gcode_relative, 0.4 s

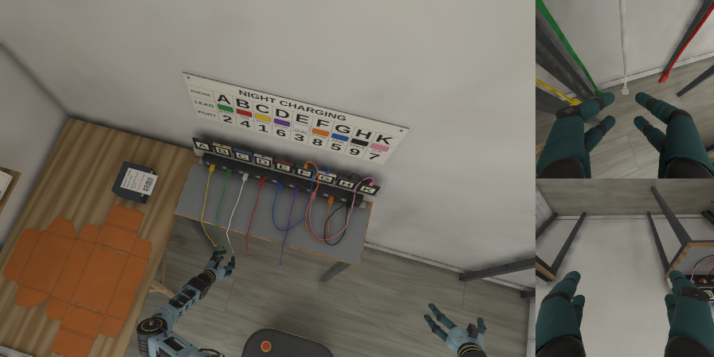R 391 -349 1056, 57 0 -82, 0 100 0, 112, tips 19 -66 131, 19 66 131, -19 66 131, -19 -66 131. L 435 380 514, 69 -22 -69, -32 -95 -2, 26, tips 19 21 131, 19 -21 131, -19 -21 131, -19 21 131. Base. Camera 249 139 2227, 32 10 -94, 28 -96 0

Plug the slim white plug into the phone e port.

T2 G91 G1 X6.9 Y-1.8 Z-7.3 A-0.3 B-1.4 C-0.2 S26.2
